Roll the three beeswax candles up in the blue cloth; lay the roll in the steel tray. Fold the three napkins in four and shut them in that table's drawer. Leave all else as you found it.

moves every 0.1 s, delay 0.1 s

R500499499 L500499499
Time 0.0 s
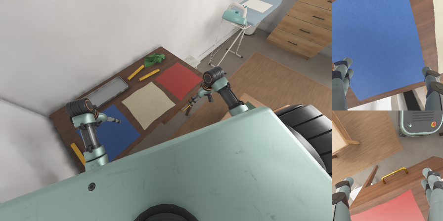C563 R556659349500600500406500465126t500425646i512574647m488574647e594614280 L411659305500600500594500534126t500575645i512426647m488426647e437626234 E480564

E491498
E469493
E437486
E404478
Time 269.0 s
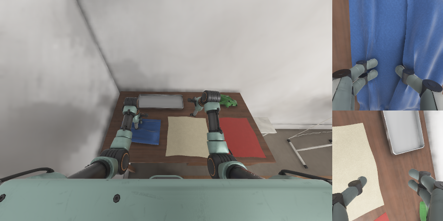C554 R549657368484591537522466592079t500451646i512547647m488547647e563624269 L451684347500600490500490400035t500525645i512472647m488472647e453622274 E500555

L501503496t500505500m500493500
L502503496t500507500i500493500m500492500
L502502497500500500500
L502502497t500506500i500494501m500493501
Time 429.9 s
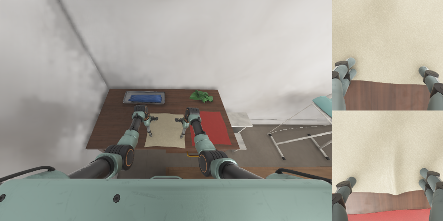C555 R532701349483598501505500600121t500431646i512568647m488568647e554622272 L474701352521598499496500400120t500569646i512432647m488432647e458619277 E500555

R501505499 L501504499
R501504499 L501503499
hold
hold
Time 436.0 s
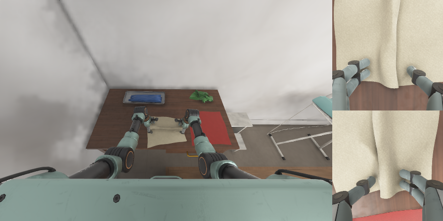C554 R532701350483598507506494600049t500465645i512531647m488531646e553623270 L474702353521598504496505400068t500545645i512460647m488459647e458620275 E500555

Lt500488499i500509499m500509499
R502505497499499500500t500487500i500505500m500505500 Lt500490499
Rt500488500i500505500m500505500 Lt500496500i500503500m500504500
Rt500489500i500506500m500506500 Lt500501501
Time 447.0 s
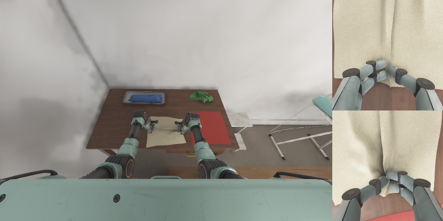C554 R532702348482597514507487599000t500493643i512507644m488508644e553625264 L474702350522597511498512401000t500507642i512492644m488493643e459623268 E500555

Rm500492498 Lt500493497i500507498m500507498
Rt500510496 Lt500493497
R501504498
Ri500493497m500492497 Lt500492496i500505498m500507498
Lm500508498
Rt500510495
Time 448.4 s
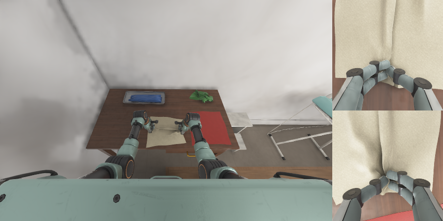C554 R532702348481597512507489599000t500494643i512506644m488506644e553625264 L475702350523597510498510401000t500506643i512497643m488494644e459623268 E500555

R502492500496499502500t500504498i500497499m500497499 L501492500497501499500t500494497i500502499m500506498
R501491499496499502500t500502500i500499500m500499500 L501491499496501499500t500499500i500498501m500502500
R501491499497500501500i500498500 L501490499496501499500
R502491500497500501500 L501491499496501499500
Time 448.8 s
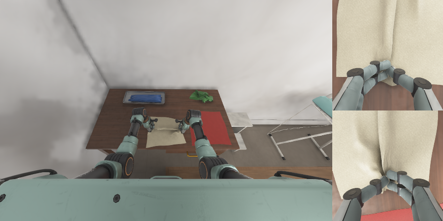C555 R532697347479598506506495600000t500493643i512507645m488506645e553624266 L475697350525597503496504400000t500506643i512496644m488494645e458622270 E500555

R502493500496499501500t500503499i500497499 L501493500496501499500
R502495500497499501500m500497500 L501494500t500498499m500503499
R501496499498500501500 L501496499498500500500
R501498499i500497499m500497499 L501499498
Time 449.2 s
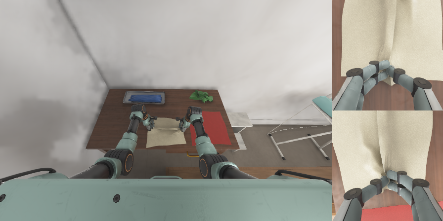C555 R532694347478597501505500600000t500493644i512506645m488506646e554623268 L475694349526597498495500400000t500506643i512496644m488494645e458621272 E500555

Rt500504499i500496499 Li500500501
L501500499
Rm500497499 Li500501500
hold
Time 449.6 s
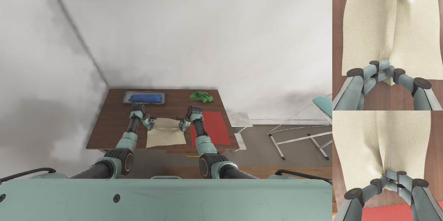C555 R532694347477597501505500600000t500494644i512506646m488506646e554623268 L474694350526597498495499400000t500506643i512496645m488494645e458621273 E500555

Rt500504498 Lt500497499
L501501499
Rt500496500i500504500m500504500 L501502499t500503500i500495501m500497500
R501503499t500479503i500520502m500520502 L501503499t500515502i500483502m500486501
R501504499t500469502i500526501m500526501 L501503499t500524502i500480502m500477501
R502504499t500470500i500529500m500527500 L501503499t500522502i500479501m500479501
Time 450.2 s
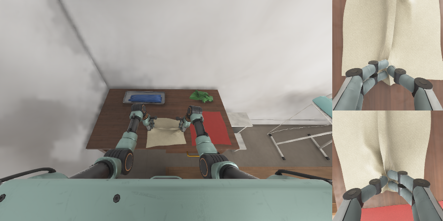C555 R532695347477597501505500600016t500483646i512516647m488516647e554623269 L474695350526597498495499400010t500514644i512487646m488487646e457621273 E500555

R502504499t500482499m500519499 L501503499
R501503499 L501503499t500505500i500492500
R501503499t500497500 L501503499
Ri500502500
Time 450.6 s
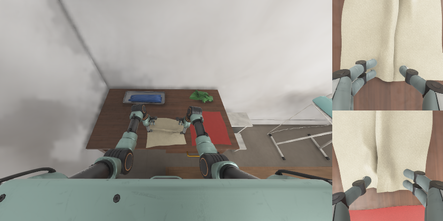C555 R532696347477597501505500600063t500459645i512539647m488539646e554623269 L474696350526597498495499400044t500531646i512471647m488470646e457621273 E500555

R501500498502499500500m500501500 L501500498502500499500
R501497496504498501500 L501497496504499497500
R501494493505498501500 L501494493505499496500
R501491490505498501500 L501491490505499497500
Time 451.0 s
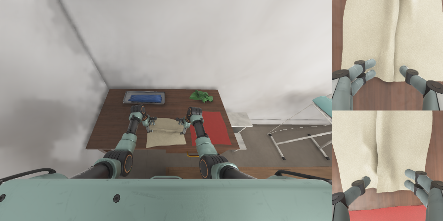C555 R532695346477597504504496600064t500459646i512540647m488540646e554625264 L474695349529596502496503400044t500531646i512470647m488470646e456623268 E500555

R501490489505498501500 L502490488505499497500
R502491488504498500500 L502491488505499496500
R502493488504499500500 L501493488504499496500
R501495488505499501500 L501495487504499497500
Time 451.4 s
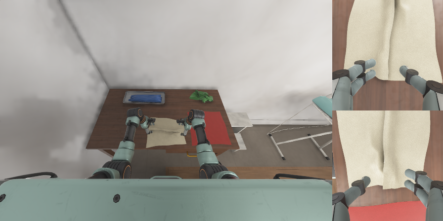C554 R532690343476597510501489599064t500459646i512540647m488540646e553627256 L474691345534594510498511401044t500531646i512470647m488470646e456627259 E500555

R501498486507499501500 L501497485507499498500
R502501484509499501500 L501498483510500498500
R504502482510499501500 L500499479510501499500
R505502480510500501500 L498500476510500499500
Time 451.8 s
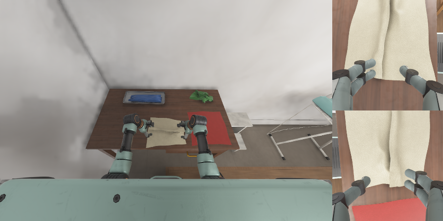C554 R532689335474594523499476597064t500459646i512540647m488540646e552629242 L474689337537590522499524403044t500531646i512470647m488470646e456629245 E500555

R506502479509500501500 L498500475509500499500
R506502478509499501500 L498501474509501499500
R506503478509500501500 L498501474509501499500
R506503479509500502500 L497501474509500499500
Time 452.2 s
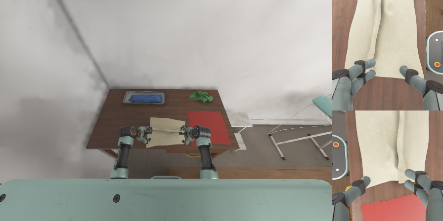C554 R534689328473590534499464593064t500459646i512540647m488540646e552628227 L472688328539586533499536407044t500531646i512470647m488470646e455629228 E500555

R505503480510499502500 L498501474509500499500
R505503481510499501500 L499501476509500499500
R504503483510500501500 L499500480510500499500
R503503486510500501500 L500501484511501499500
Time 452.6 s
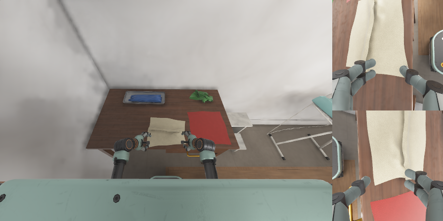C554 R535690320471583547500451587064t500458646i512540647m488540646e554625213 L471688318540580545500549413044t500531646i512470647m488470646e453625212 E500555

R502504489509500501500 L501503488509501500500
R502506491508500500500 L501505490507500500500
R501509492507500500500 L502507491507499500500
R501511493507500500500 L502510492507499500500
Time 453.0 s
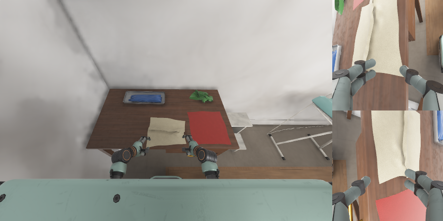C554 R536691316471576558500440580064t500458646i512540647m488540646e555623206 L470689313541573554500560420044t500531646i512470647m488470646e452622205 E500555

R501512493507500500500 L503511493507500501500
R501512493507501500500 L502511494507500501500
R501511494506501500500 L502510495506500500500
R501509496505500499500 L501508495505500500500
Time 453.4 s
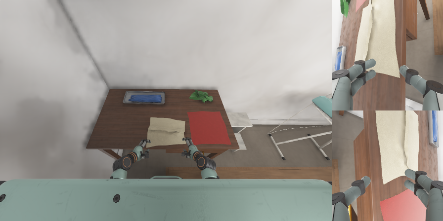C554 R536695313472569566500431573064t500458646i512540647m488540646e555621203 L471694310540567563500568427044t500531646i512470647m488470646e452621202 E500555

R501506497 L501505497503499501500
hold
L502501500500500500500
L502501500
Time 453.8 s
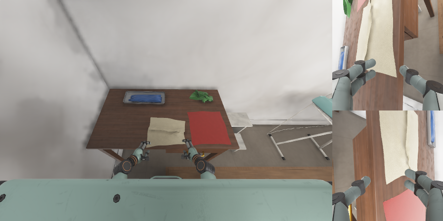C554 R536696312472568568500430571064t500458646i512540647m488540646e555621203 L470695310539565565500570429044t500531646i512470647m488470646e452620201 E500555

R501502500
hold
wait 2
R501502500 L503500501
hold
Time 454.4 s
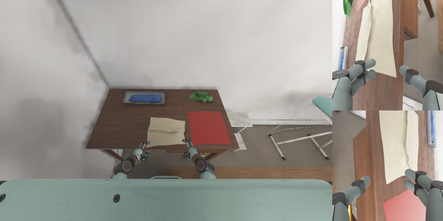C554 R536697313472568567500430571064t500458646i512540647m488540646e555621203 L471695310539565565500570429044t500531646i512470647m488470646e452621201 E500555

L502501500
R501502500
hold
R501504500 L501502500
R501507500501501500500 L502506500501500501500
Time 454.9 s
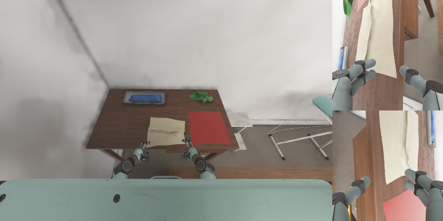C554 R536697313472568567500430571064t500458646i512540647m488540646e555621203 L471695310539565565500570429044t500531646i512470647m488470646e452621201 E500555

R501511500 L502510500502499501500
R500513501500501499500 L502512501502498502500
R500514501500501499500 L502514501
R500515501500501499500 L502515501501499502500
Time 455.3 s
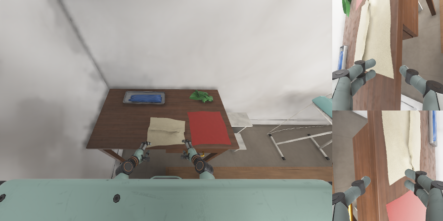C554 R535701313474568568500429571064t500458646i512540647m488540646e554622205 L471699310537565567500572431044t500531646i512470647m488470646e453621203 E500555

R500515501500501499500 L502514500502498502500
R500514501500502499500 L502513500502498501500
R501514501 L502512501502498501500
R501512500500501499500 L502511501
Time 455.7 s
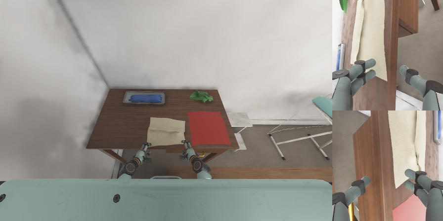C554 R535707314477569569501429571064t500458646i512540647m488540646e554623208 L471706311534563570500574433044t500531646i512470647m488470646e454622205 E500555

R501509500 L502508500500499501500
R501505500
hold
hold
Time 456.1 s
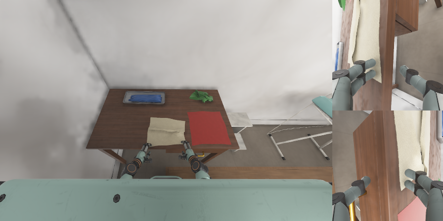C554 R535709314477569569500429571064t500458646i512540647m488540646e554624209 L471708311532563570500574433044t500531646i512470647m488470646e455623206 E500555

hold
R501503499 L501501500
R501504499
R501504499 L501501500
R501504499
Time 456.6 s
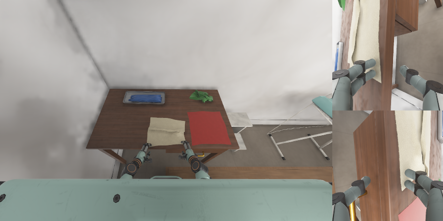C554 R535710314477569569500429571064t500458646i512540647m488540646e554624210 L471708311533563570500574433044t500531646i512470647m488470646e455623206 E500555

R501504499
R501504499t500502500i500498500m500498500 L502501500
R501504498501500500500t500504500i500497500m500496500 L502501500501500500500t500499500m500501500
R501504497t500502500m500497500 Li500501500m500502500
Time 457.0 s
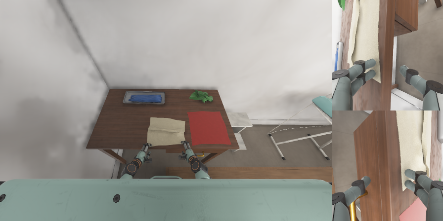C554 R535710314478568570500429570063t500460646i512539647m488540646e554624210 L471708311533563571500575433044t500531646i512470647m488469646e455623207 E500555

R501504497501500500500t500503500 L501501499501500501500t500496499i500503499m500503499
R501503497502500500500t500508499i500494500m500492500 Lt500498500i500502500m500502500
R501502497t500513498i500490499m500488499 L502500500501500500500t500496500i500503500m500503500
R501502497501500500500t500514497i500489498m500486498 Lt500499500i500501500m500502500
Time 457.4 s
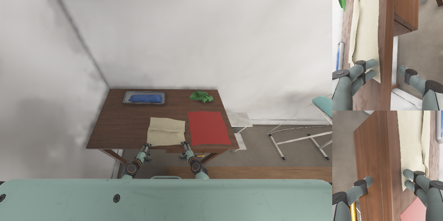C554 R535710313478567571500427568051t500468645i512535647m488538647e554624209 L471708311532562572500576435040t500528645i512472646m488470646e455623206 E500555

R501503497502500500500t500513497i500487498m500484498 Lt500497500i500502500m500502500
R501503496t500509498i500489498m500485498 L501501500501500500500t500493498i500505499m500506499
R501504496501500501500i500490499m500486499 Lt500499500i500500501m500501500
R501505496501500501500t500496503i500500501m500499501 Lt500496499i500503499m500505499
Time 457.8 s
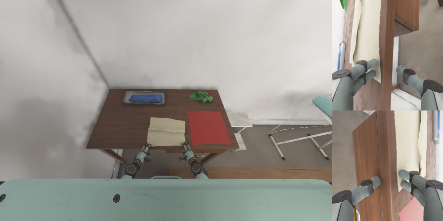C554 R535709313478564573500425566032t500479642i512526645m488531646e554623208 L471708311532561572500577436033t500523644i512475646m488471646e455623206 E500555

R501505496501499500500t500500502i500498500m500497500 L502501500501500500500t500503501i500499500m500504500
R501504497501499500500t500501501i500497500 Lt500502501i500501500m500503500
R501503497501500500500t500504499i500495499m500494499 Lt500500501m500501500
R501503497501500500500t500504499i500494499m500494499 L501500500t500493498i500505499m500505499
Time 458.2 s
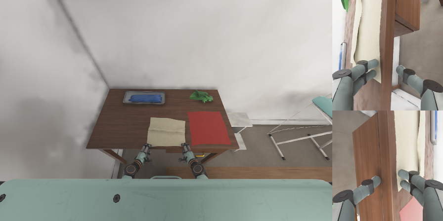C554 R535709312477563575500423564032t500479644i512527646m488531646e554623207 L471708311532560573500577437035t500525645i512475646m488471647e455623206 E500555

R501503500500500500500t500505499i500494499m500493499 Lt500487496i500509498m500510498
Rt500505499i500493499m500493499 Lt500486495i500511497m500512497
Rt500503499i500495499 Lt500490497i500509498m500512497
Rt500500501i500497500m500496500 Lt500494498i500508498m500512497
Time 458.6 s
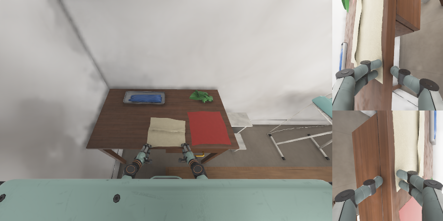C554 R535708312478562575500423564026t500483643i512524646m488528646e554623207 L471707311532560573500578437014t500511641i512483645m488476645e455623207 E500555

Rt500500501i500496500 Lt500496500i500507499m500511498
Lt500518505i500491502m500499501
Rt500501500m500495500 Lt500522506i500489503m500498502
Ri500495499m500495499 Lt500518504i500488502
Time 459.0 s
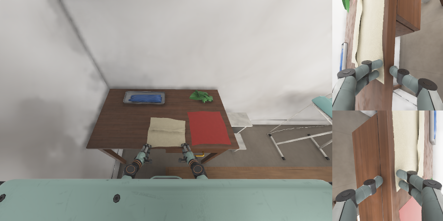C554 R535708312478562575500423564027t500482644i512524646m488528647e554623208 L471708311532560573500577437034t500526646i512476647m488474647e455623206 E500555

Rt500502500 Lt500504500i500495500
Lt500498499i500500499
Rm500495499 L502501501500500500500t500493500i500506500m500507500
R501504500501500501500 L502501501501500500500t500495500i500505500
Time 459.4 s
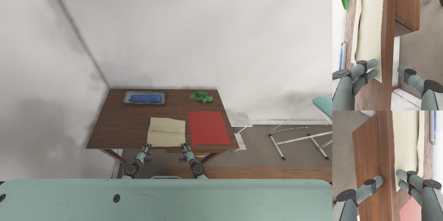C554 R535708312478562575500423564026t500483644i512524646m488528646e554623207 L471708311532560573500578437035t500526646i512475646m488473647e455623206 E500555

R501504499502500501500m500494499 L502501500501500500500t500495500i500505500m500507499
R501504499503499500500t500502499i500495499 L501502499501500500500t500496500i500505500m500502499
R501503498 L501501499502500500500t500495498i500503499m500506498
R501503498502500500500 L501500499t500498500i500501500m500503499
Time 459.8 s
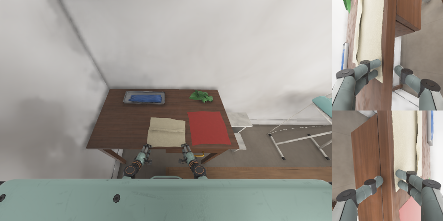C554 R535708311477559577500421561023t500484644i512522646m488526646e554623207 L471707310532557575500580439024t500519645i512481646m488475647e454623206 E500555

R501503497 L501500499502500500500t500496500i500505500m500502499
R501503497502500500500 L501500499m500501500
R501503497502500500500t500502500i500496499m500496499 L501499499502500500500t500496500
R501502498502500500500t500497502i500500501m500500501 L502499498t500498499i500502499m500502499
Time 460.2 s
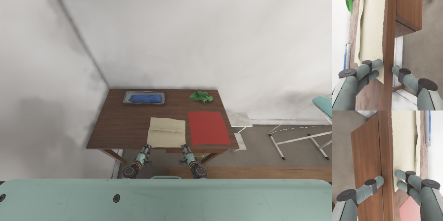C554 R535708311477557579500419559021t500485644i512521646m488525646e554622206 L471707310533555577500581441019t500516645i512483647m488476647e454622205 E500555

R501502498502500500500t500501502i500492501m500492501 L502500498502500501500t500494498i500505498m500506499
R501502498502500500500i500494501m500489501 L502499499t500497500i500505500m500505500
R501501497t500504501m500487500 L501499499502500500500t500497501
Rt500504500i500492499m500496499 Lm500504500
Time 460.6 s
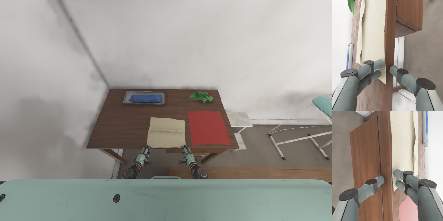C554 R535707310477555580500417556017t500486646i512518648m488521648e554622205 L471706309532553578500583444011t500512645i512487647m488481646e454622205 E500555

R500502497t500505500i500492499m500498498 L501500499t500496501i500505500m500505500
R500502497t500506500 L501499499t500495500i500506499
R501502498t500505500i500492499 Lt500495500i500506499m500505500
R501502498t500505500i500496499 L502500500t500494500i500506500m500505500
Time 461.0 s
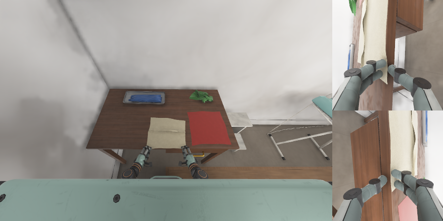C554 R535707309477555580500418557008t500492646i512515648m488519647e554622204 L471706309532553578500583444004t500508646i512490647m488484647e454622204 E500555

R501502498t500506500 L502500500t500495500i500506500m500506500
Rt500505500i500497498 Lt500494499i500507499m500506499
R501503500t500503498i500492497m500497499 Lt500495499i500504498m500507499
Rt500508496i500487496m500492498 Lt500495497i500506497m500505498
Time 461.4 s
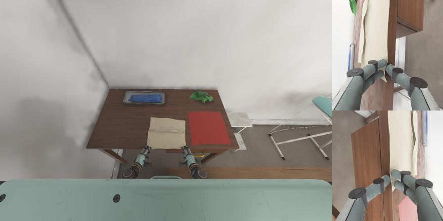C554 R535707309477555580500418557002t500497646i512514648m488519646e554621204 L471705309532553579500583444000t500505647i512491648m488486648e454622204 E500555

Rt500512492i500483494m500487496 Lt500489494i500511495m500509496
R501504500500500500500t500509495i500486495m500490497 Lt500484491i500516493m500514494
Rt500504498i500490497m500495499 Lt500482490i500518492m500515494
Rt500501500i500492498m500498500 Lt500487493i500515494m500511496
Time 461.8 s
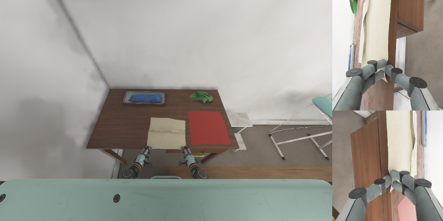C554 R535706309477555581500417556000t500500643i512512647m488515646e554621205 L471705309532552579500583445000t500502645i512490648m488489646e455622204 E500555

Lt500492496i500512495m500506498
Lt500496498i500510496m500503499
R501504500 L501503500
R501504499
R501504498m500497499 L501502500t500494498i500511496m500505499
L501502499t500493497i500512496
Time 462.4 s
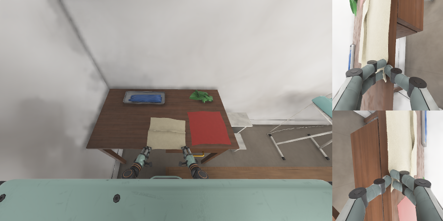C554 R535706309477555581500417556000t500499644i512512648m488516646e554621204 L471705309532553579500583444000t500502645i512490648m488489646e454621204 E500555

R501504497 L501501499m500506498
Rt500503498i500491497m500496499 L501501499t500492496i500513495m500507498
R501503498t500504498i500490497 L501500499t500491495i500514494m500507497
R501501498t500505497i500490496m500495498 L501499499t500490495m500508497
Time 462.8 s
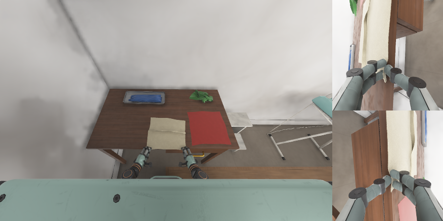C554 R535706308477555580500417556000t500499644i512511648m488515646e554621203 L471705308532553579500583444000t500502645i512490648m488490646e455621203 E500555

R501500499500499500500t500506497i500489496m500494498 L501498500t500489494i500515494
R502498500500499501500t500507497 L501496500m500508497
R502495500t500507496i500490496m500495498 L501494500t500488493i500516493
R501494500 L501493501t500487493i500517493m500508497
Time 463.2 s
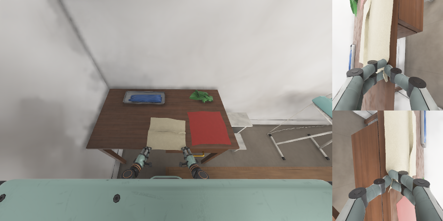C554 R535704308476555580500417556000t500499644i512509647m488513645e554620202 L471703308532553578500583444000t500502645i512490648m488491646e455620201 E500555

R501494500500499501500t500504498i500492497m500498499 L501493501499500500500t500486492i500517492m500509496
R501493502499498501500 L501492502498500500500i500518492
R502492503497498502500m500498500 L502491503496501500500t500485492m500510496
R502492504496498502500 L502491504496501499500
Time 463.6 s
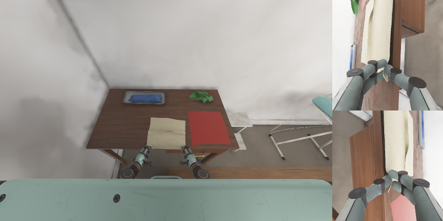C554 R535700309473556578500419558000t500499644i512509647m488513645e555620201 L471699309533556576500581441000t500502645i512491648m488492645e456620200 E500555

R502492505496498501500 L501490506496500499500
R501491506496499501500t500505498 L501490508496501500500m500509496
R501490507497499502500 L501490508497501500500
R501490508497499502500 L501490508497500500500
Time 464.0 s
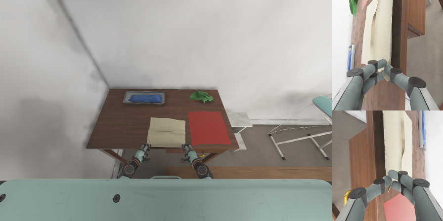C554 R535695311470560574500422563000t500499644i512509647m488513646e555620200 L471695311534559573500578437000t500501645i512491648m488492646e456620200 E500555

R502491508497499501500 L502491508497500500500
R502492507498499501500m500497499 L502491508497501499500
R502493506498499501500 L501492507
R502494505498499501500 L501493506498500500500
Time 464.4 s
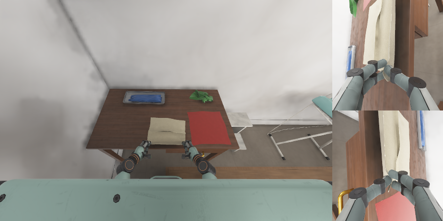C554 R535691314468562571500425566000t500499644i512509647m488513646e556620202 L471691315536562570500575434000t500501645i512491648m488492646e456621202 E500555

R502496504498499500500 L501495504
R502498502 L501498501499500500500
L501500500
hold
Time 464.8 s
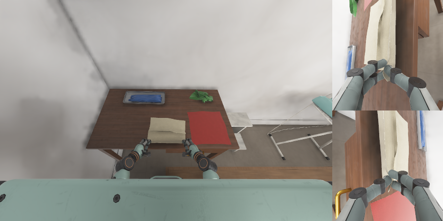C554 R535689316468564570500426567000t500499644i512509647m488513646e556621202 L471689316536563569500574432000t500501645i512491648m488492646e456621203 E500555

hold
R501497501500500501500 L502496502
R501492503 L502490504500501500500
R501488505500499501500 L502487505500501499500
R501487506 L502487505500501499500
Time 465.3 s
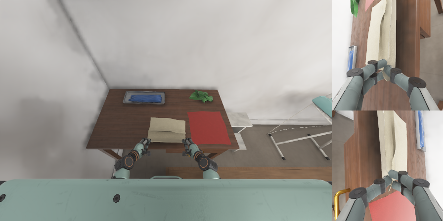C554 R535686317467564570500426567000t500499644i512509647m488513646e556621202 L471686317536563569500574432000t500501645i512491648m488492646e456621203 E500555

R502485506500499501500 L502485506499501499500
R502485506 L502484507499501499500
R502484507499499501500 L502483507500502499500
R501483507 L502482507500502499500
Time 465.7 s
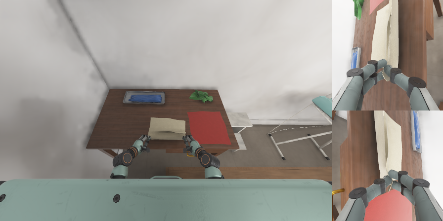C554 R535678320465564569500427568000t500499644i512509647m488513646e557621203 L472678320539563567500573432000t500501645i512491648m488492646e455622204 E500555

R502483507500499501500 L502481507500501499500
R502483507500499502500 L502482507500501499500
R502482507 L503482507500502499500
R502482507500499501500 L503482506500502499500
